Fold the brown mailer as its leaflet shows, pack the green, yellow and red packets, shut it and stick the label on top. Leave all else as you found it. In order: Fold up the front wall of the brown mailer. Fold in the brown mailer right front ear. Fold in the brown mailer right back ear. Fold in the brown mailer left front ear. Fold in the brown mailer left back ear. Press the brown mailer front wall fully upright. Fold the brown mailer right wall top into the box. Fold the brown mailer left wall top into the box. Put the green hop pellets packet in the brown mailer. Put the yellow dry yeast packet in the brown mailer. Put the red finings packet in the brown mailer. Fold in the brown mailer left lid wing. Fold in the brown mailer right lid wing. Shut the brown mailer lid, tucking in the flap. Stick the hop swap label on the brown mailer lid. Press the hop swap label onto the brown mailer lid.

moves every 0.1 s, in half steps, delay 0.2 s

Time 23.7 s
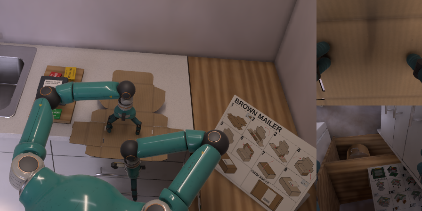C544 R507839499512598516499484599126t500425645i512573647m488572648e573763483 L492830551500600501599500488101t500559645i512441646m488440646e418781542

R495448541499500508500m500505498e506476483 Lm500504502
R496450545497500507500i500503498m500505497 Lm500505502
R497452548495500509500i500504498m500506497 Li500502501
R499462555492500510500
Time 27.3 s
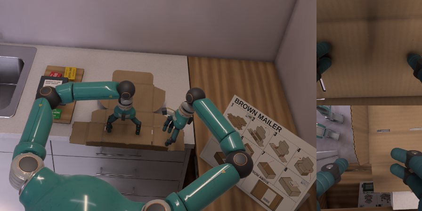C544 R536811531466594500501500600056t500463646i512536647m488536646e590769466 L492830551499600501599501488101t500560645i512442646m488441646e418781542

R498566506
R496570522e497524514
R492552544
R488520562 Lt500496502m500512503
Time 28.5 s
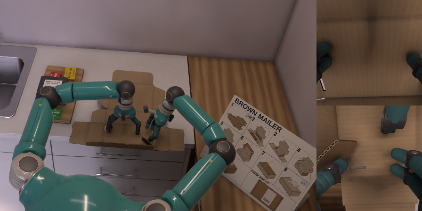C544 R516822542466594500501500600055t500464645i512536647m488536646e579773481 L492830551499600501599501488101t500559646i512442647m488441647e418781542

R532444546 Lt500496501
R550462572
R559488582
R561502582
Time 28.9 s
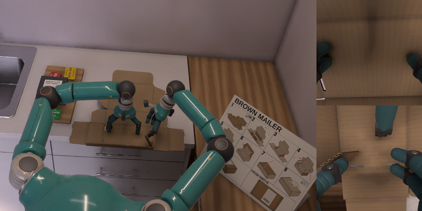C544 R521814550466594500501500600055t500464645i512536647m488536646e575771484 L492830551499600501599501488101t500560645i512442647m488441647e418781542

R558506579 Lm500513502
R548518565
R536528552
R531538543 Lm500514502
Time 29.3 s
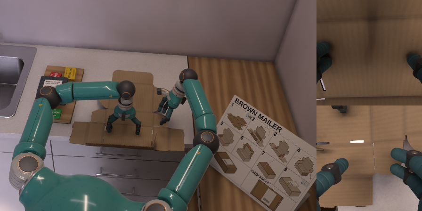C544 R534816567465594499501501600055t500463646i512536647m488536646e562774493 L492830551499600501599501488101t500560645i512442647m488441647e418781542

R519556529 Lt500495501
R507568509 Lm500514501
R500538483e560510475
R496496460e583486456
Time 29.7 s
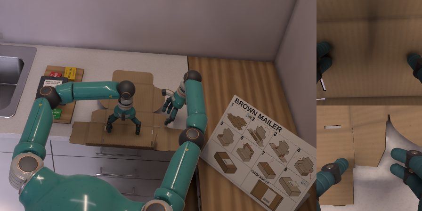C544 R537826571466594499501501600055t500463646i512536647m488536646e555780497 L492830551499600501599501488101t500560645i512442647m488441647e418781542

R489472449e572472454
R481462448 Lm500514502
R463464456i500498500
R445476469 Lt500495501
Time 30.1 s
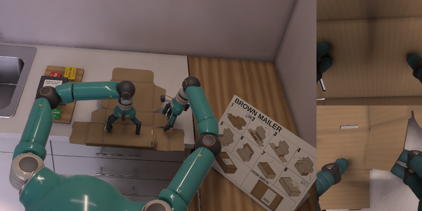C544 R535822561466594500502500600056t500463646i512538647m488536646e571775488 L492830551500600501599501488100t500559645i512442647m488442646e418781542

R434492488i500497500
R431510507
R438524517
R454532521i500498500
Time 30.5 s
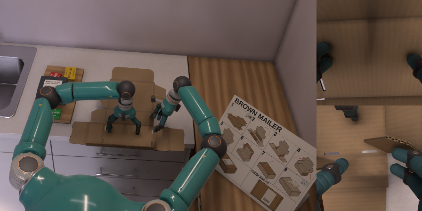C544 R521820557466594500501500600055t500463646i512536647m488536646e570774488 L492830551500600501599501488100t500559645i512442647m488442646e418781542

R476500512
R499446502e493470495
R519414490502500501500i500501500e509452482
R535414481506498500500e526458469
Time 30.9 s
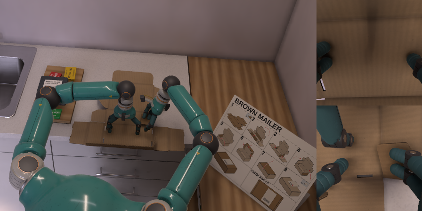C544 R515817559466594500501500600054t500463646i512534647m488536646e565773491 L492830551500600501599501488100t500559645i512442647m488442646e418781542

R550436468519494501500i500502500e563470446 Lt500494501
R564466455532490499500e595486418
R569482451543490499500e604496398
R568494449548488498500e598506387
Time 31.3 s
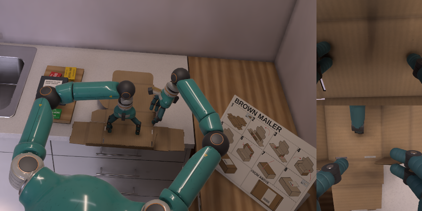C544 R525803552466593513497486599055t500463646i512535647m488536646e578766479 L492830551499600501599501488100t500559645i512442647m488442646e418781542

R564496449548486498500
R564500449548488498500
R560510452548488498500 Lm500514503
R553524456546486498500
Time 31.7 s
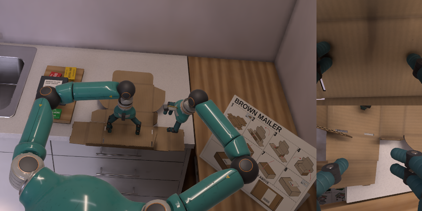C544 R540801541465583543489451586055t500463646i512536647m488536646e597768453 L492830551499600501599501488100t500559645i512442647m488442646e418781542

R545542459545486500500
R535558462545488500500
R530564464545488500500
R525560467543488499500 Lm500514502
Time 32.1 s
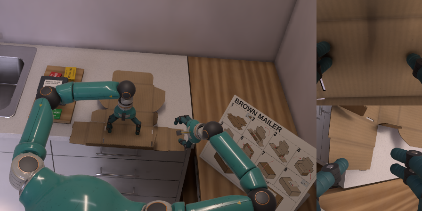C544 R550809532461564566480424563055t500463646i512536647m488536646e604772426 L492830551499600501599501488100t500559645i512442647m488442647e419781542

R524548477534492500500 Li500500499
R514524492517496500500
hold
R500502504500500500500
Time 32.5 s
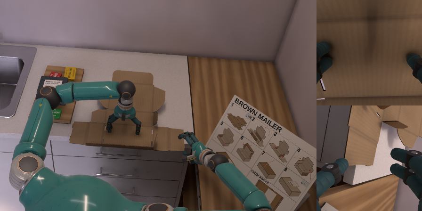C544 R554818526457547577477412541055t500463646i512536647m488536646e604772413 L492830551499600501599501488100t500559645i512442646m488442647e418781542

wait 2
Li500500501
R500504504
R495528513
R487554523
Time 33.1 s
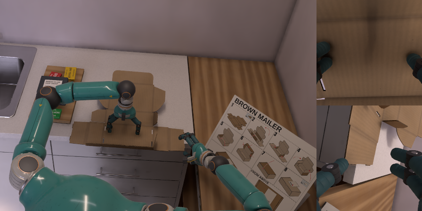C544 R554818527457547577477412541055t500463646i512536647m488536646e604772413 L492830551499600501599501488100t500559645i512441647m488442646e418781542

R482554536
R483538545 Lt500494502
R487518546 Li500501500
R491504541e499512542
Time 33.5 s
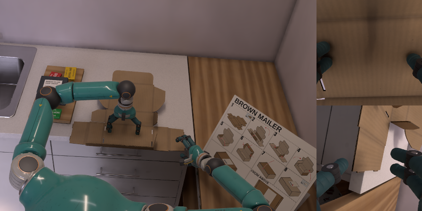C544 R551828532456547577477412541055t500463646i512536647m488536646e606779423 L492830551499600501599501488100t500559645i512442647m488442647e418781542

R493486530495496496500 Lt500494501
R496468518490490492500
R493458508488486491500
R489454507486482491500
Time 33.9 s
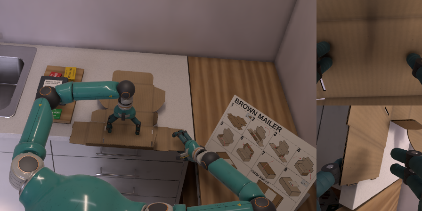C544 R549827539456550575474413543055t500463646i512536647m488536646e605779430 L492830551500600501599500488100t500559646i512442647m488442646e418781542

R480448508482476485500
R467442509479468477500
R459448506481466471500
R456460505484464468500 Lt500494500
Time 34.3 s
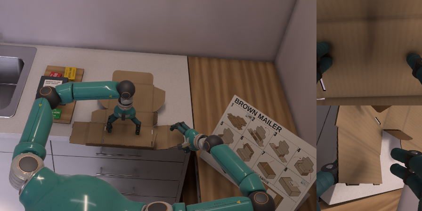C544 R545816540451563561459422547056t500463646i512536647m488536646e604777438 L492830551500600501599500488100t500559646i512442647m488442646e418781542

R456468503488464468500
R455474500490466469500
R451480499493466467500 Li500502500
R448484498497464467500e459468564
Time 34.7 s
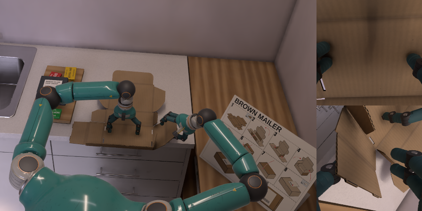C544 R536807539454579540430440539057t500462646i512536647m488536646e598773454 L492830551499600501599501488100t500559645i512442646m488442646e418781542

R446488497500464466500
R445492494500464466500
R443498494501464468500t500502499
R443502494503462469500 Lt500493502
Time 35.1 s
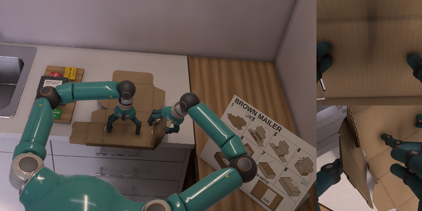C544 R525804538467590528410461518057t500462646i512536647m488536646e589766467 L492830551499600501599501488100t500559645i512442646m488442646e419781542

R445508492503462469500
R447514493505464470500t500502500
R448518491507464470500 Li500500501
R454520491506466472500e454480532
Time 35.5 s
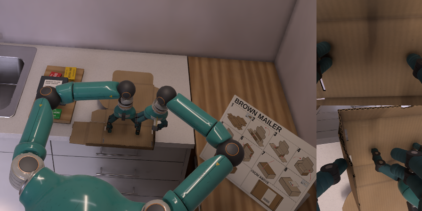C544 R513805536483596523402485490056t500462645i512536647m488536646e579763477 L492830551499600501599501488100t500559646i512443646m488442646e418781542

R474514497502480484500t500503500e472486517
R495502502501496498500 Lt500494501
R518486509498514512500t500504500 Lm500515502
R534470511494528521500
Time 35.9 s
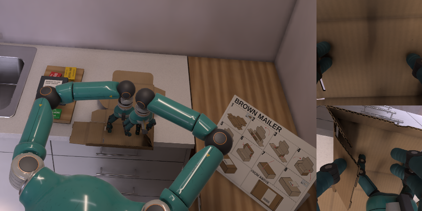C544 R505808534494597524404501472057t500462645i512536647m488536646e573760481 L492830551500600501599501488100t500559646i512442647m488442647e418781542

R542456513495532526500
R542446513495530526500
R541434511495526524500
R537434509497520518500
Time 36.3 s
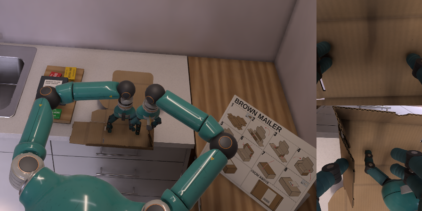C544 R512800536483596523402485491054t500464646i512536647m488536646e579760475 L492830551500600501599501488100t500559646i512442647m488442647e418781542

R521458506498512510500t500499500
Rt500498500
Li500499500
hold
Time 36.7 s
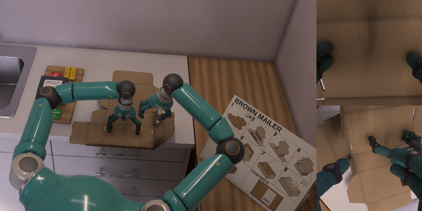C544 R518788536475594524404474503054t500465645i512536647m488536646e582759472 L492830551500600501599501488100t500559646i512442647m488442647e418781542

hold
Rt500499500i500501500 L498530499499504497500i500501500m500514502
Rt500491500i500509500m500509500 L497506501502520494500t500489500i500509500m500513500
R499506508498500499500t500482500i500518500m500517500 L495478502505540491500t500488500i500512500
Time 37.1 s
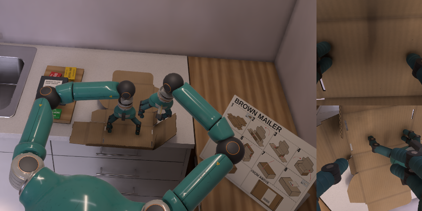C544 R518788536476594524403474503056t500463645i512536647m488536646e582759472 L492830551500600501599500488099t500559646i512442647m488442646e418781542

R487524534494502493500t500480500i500520500m500521500e470494529 L492454499507548488500i500512500m500512500
R474544559488502487500m500515500 L485442490509550488500t500495500i500512500m500512500
R464564557486502486500t500493500 L475448482509548488500i500511500m500505500
R462578544486504486500 L468454477508548490500t500495500i500505500m500505500
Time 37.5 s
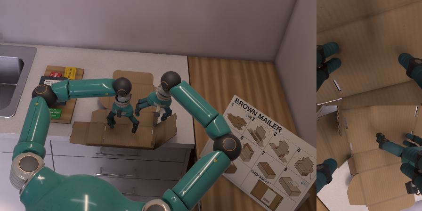C544 R515793543480596520402479505095t500444646i512555647m488556647e575758479 L490822550507600505590496456074t500547646i512456647m488457647e412778542

R465586532486504486500 L464460472508548490500t500493500i500505500m500504500
R466588524486502486500i500502500 L459464468507548492500t500497500i500501500m500501500
R470590517486502486500i500501500e453530536 L455474466507548492500t500489498i500513498m500512498
R477590511488504487500e458532531 L453484465507548492500t500497500i500501500m500502500
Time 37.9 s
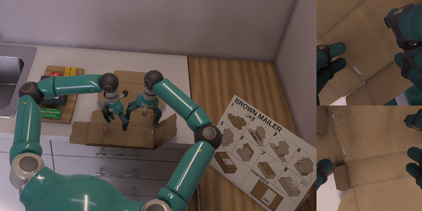C544 R508811551491599509401490509099t500441646i512557647m488558647e562765490 L483812545517598507568494427062t500541646i512463647m488462647e400775540

R485578505489504489500e466528524 L451496467508548490500t500490498i500507499m500507499
R493566502491502490500 L447506465507546492500t500501501i500496501m500496501
R497542501 L445508465507548492500e420504468
R500526500 L447510465507548492500t500504501
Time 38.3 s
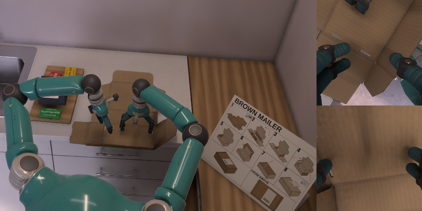C544 R504828552500600500401500512100t500441646i512558647m488558647e554771496 L472811537526596506537495407048t500533645i512468646m488468646e385777536

R502526501 L446512467507546492500
R500532500 L451512471505542491500i500499500
R502534501 L471506485502526494500i500499500
L492502499501510498500
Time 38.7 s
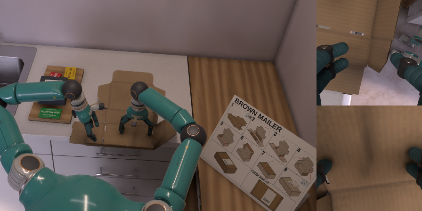C544 R504829552499600501401499512100t500440645i512557646m488557646e554772496 L460812529534594501503500400055t500537646i512465647m488464647e368777527

L500502504
Ri500502500
hold
hold
Ri500502501m500502501 L502502507
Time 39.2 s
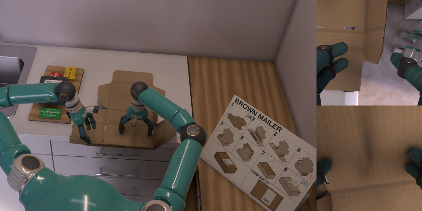C544 R504829552499600501401499512100t500440645i512557646m488557646e554772496 L459813528535594500498501400056t500537646i512464647m488464647e366777525

Rt500502501 L501502509
hold
hold
Rm500502500 L500534504
L503566510
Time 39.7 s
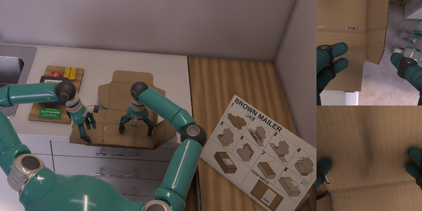C544 R504829552499600501401499512100t500441645i512558647m488558647e554772496 L459813529535594500499500400056t500537646i512464647m488464647e366777525

Ri500502500 L502570529
L505554549
Ri500503500 L511520562
L518490566e528506521
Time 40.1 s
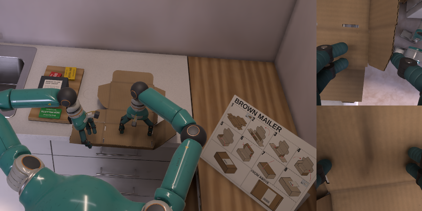C544 R504829552499600501401499512100t500441645i512558647m488558647e554772496 L459825533535594500499500400056t500538646i512464647m488464647e366783526

L539476557t500499500e548498531
L558476539
Rm500502500 L570486513t500497499
L571506488
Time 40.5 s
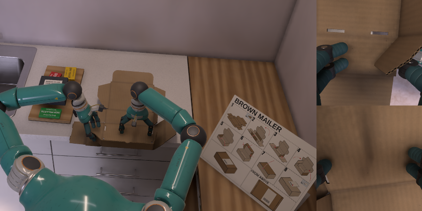C544 R504829552500600501401500511100t500441646i512558646m488558647e554771496 L466822544535594500498500400057t500539646i512464647m488464647e375784532

L558514477
Ri500503501 L538516478
L506480507
L476446540
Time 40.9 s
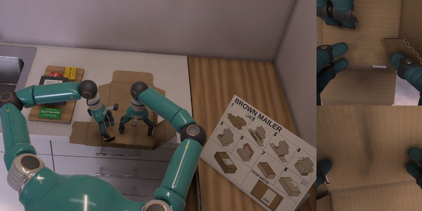C544 R504829552500600501401500511100t500441645i512558646m488558646e554771496 L479823541534594500498500400054t500535645i512464647m488464647e386786538

L453454568t500501501
L443482585
Rm500499500 L439498595499500502500
L438506592t500501500
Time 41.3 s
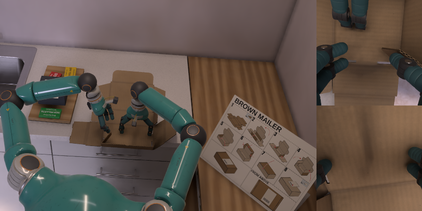C544 R504829552499600501401499512101t500441645i512558647m488559647e554771496 L473815550535594500499500400055t500536645i512464647m488464647e382783535

L446522582
L454542572
Rm500499500 L474564546
Ri500503500 L492572516e487520495
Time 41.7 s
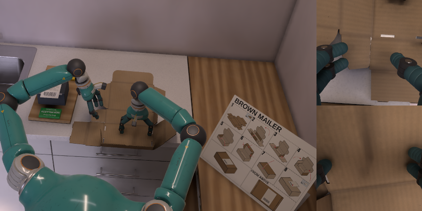C544 R504829552499600501401499511100t500441645i512558647m488559647e554771496 L461818569534594499498500400056t500537646i512464647m488464647e378786534

Rt500502501 L503540480
L509494452
L516466444
L525462450
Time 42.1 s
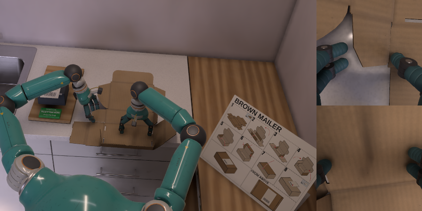C544 R504829552500600500401500511100t500441645i512558646m488558646e554772496 L459827569534594500498500400056t500537646i512464647m488464647e375787532

Ri500504501 L542468460
L559478473
L569496492i500502500
L571514509i500503500
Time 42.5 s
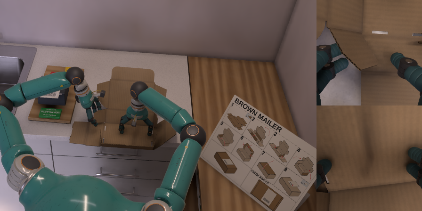C544 R504829552500600501401500511100t500440646i512558646m488558646e554772496 L465820558534594500499501400057t500537646i512462647m488464647e379785534

Ri500504500 L559532520i500502500
L544530520
L520486510
L498434499
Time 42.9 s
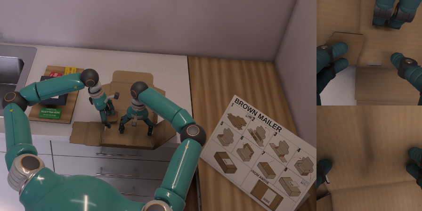C544 R504829552500600501401500511100t500441646i512558647m488558646e554772496 L479823559534594500499500400056t500537646i512465647m488464647e390788539

L480414490499500497500i500499500e486452491
R500530500t500502500 L463424486500500496500e468458484
R500514500 L438450488499500487500
R497498501 L417482488498502476500
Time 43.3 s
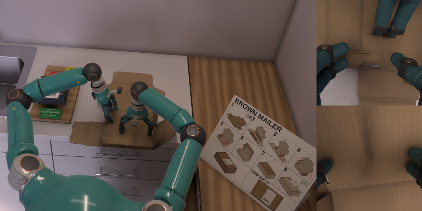C544 R504829552500600501401500511100t500441646i512558646m488558646e554771496 L477809558535594500499500400056t500537646i512465647m488464647e388780537

R478496502 L408508494499504468500
R459496502t500500501i500501500 L414530496499504463500
R455500500t500499500i500498500 L439558503499504463500
R460504500i500497500 L465580513498502465500
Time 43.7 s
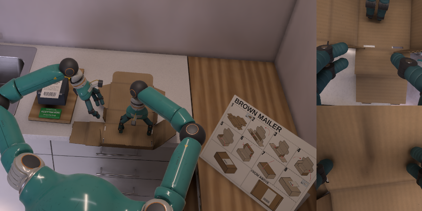C544 R501829553500600500401500511100t500443646i512561647m488558646e550771497 L460807556553585499497500400056t500537646i512465647m488464647e362782523

R476512502t500499499 L480594518499502468500e458518457
R491518501 L485588518500502470500e474522473
R501524498t500499500i500499500 L491554512501500481500e488516487
R503532499 L497518507500500494500
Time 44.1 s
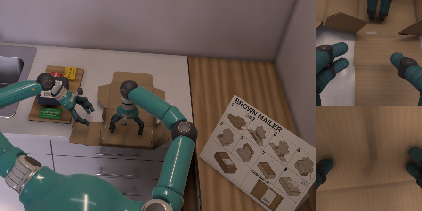C544 R494829553500600500401500512099t500441645i512558646m488557646e547772499 L453823558573569497495500400056t500537646i512465647m488464647e352786513

R503532499
Rm500502501
hold
hold
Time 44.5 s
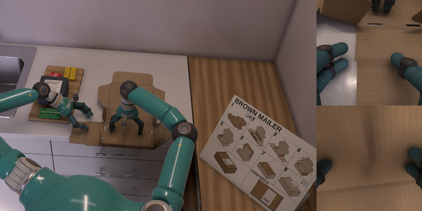C544 R494829553499600501401499512100t500440645i512558646m488557646e547772499 L453827559576564497495500400056t500537646i512465647m488464647e351786512

hold
Rt500501501m500503501
Ri500501501 L502502501
hold
R503534499m500504500
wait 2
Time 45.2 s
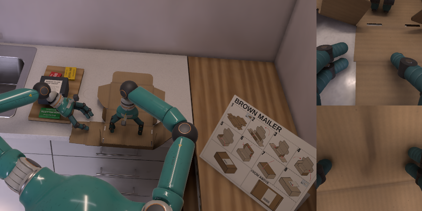C544 R494829553499600501401499512099t500441645i512558647m488557647e547772499 L453827559576564497495500400056t500537646i512465647m488464647e351786512

Rm500504500 Lt500503500i500496500m500496500
Lt500520501i500479501m500480501
Rm500505500 Lt500544494i500460496m500461496
Ri500501500 Lt500553485i500445485m500445485
Lt500544480i500453481m500452481
Rm500505499 Lt500526484
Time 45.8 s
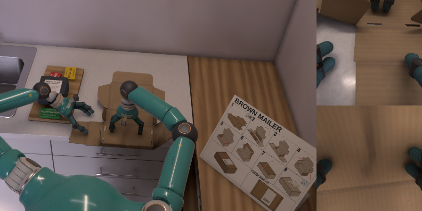C544 R494829553499600501401499512099t500441645i512558647m488557647e547773499 L453827559576564497495500400126t500576642i512427644m488427644e351786512

Li500487491
Rm500506499
hold
Rm500499500
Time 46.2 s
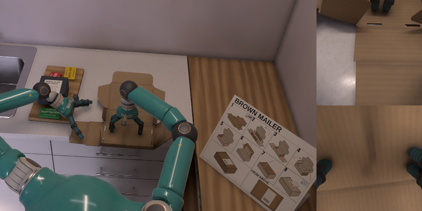C544 R494829553500600501401500512102t500440645i512558646m488562646e547773499 L453827559576564497495500400126t500601627i512399629m488398629e351786512

Rt500501501m500497501 L505504504498502499500t500496503i500505503m500505502
Rm500496501 L527514512500508496500t500495504i500506504m500506503
L550524521500514494500t500495504i500506503
Ri500502501m500497500 L565520515499518491500t500499501i500501501m500501501
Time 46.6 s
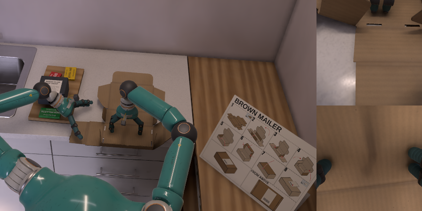C544 R494829553500600501401500512102t500440646i512557646m488561646e546773499 L455828560577563495493500400126t500599628i512403632m488402632e353789514

Rt500502501m500496500 L568504506497518490500t500494504i500506503m500505503
L548478490498516489500t500498502i500501500m500502501
L529456473499514487500t500494504i500505503m500505503
L515458454499508487500t500501500i500498499m500499499
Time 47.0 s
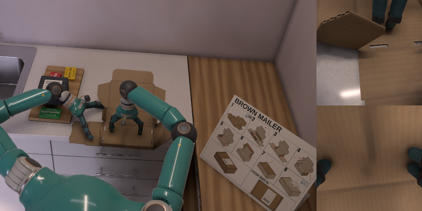C544 R493829553500600501401500512101t500440646i512557646m488558646e546772499 L468828560580557483480500402126t500594632i512408635m488407634e362800523

Rm500498501 L513474443498502489500i500497499
Rt500503501i500503502m500498501 L517498442498496493500
L523520451501488498500i500499500e481480482
Ri500504501 L528528470504478501500
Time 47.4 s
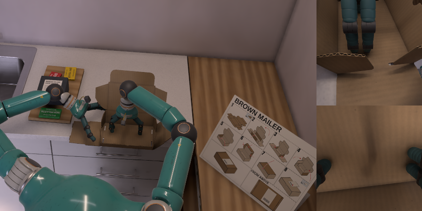C544 R494829553499600501401499512100t500440646i512557647m488558647e547773499 L471823548585550483481500402126t500595632i512403632m488406634e358798519

Rt500503500m500499500 L528524487504472500500i500502501
Rm500501500 L518512496503482499500i500504502
L508506496500494500500
Rm500501500 Li500504502
